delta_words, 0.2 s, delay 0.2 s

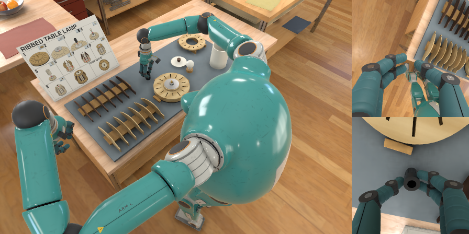R -135 896 949, 0 100 0, -43 0 -90, 21, tips 0 -19 146, 12 19 147, -12 19 147. L -342 657 375, -9 96 28, 41 -22 89, 12, tips 0 15 146, 12 -14 147, -12 -14 147. Base. Camera 953, 2 81 59, 100 -2 0

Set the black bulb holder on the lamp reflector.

R right 3 up 37 near 1 ccw 3 close 17t500512495i500493497m500491497 L right 0 close 1t500500500i500500500m500500500
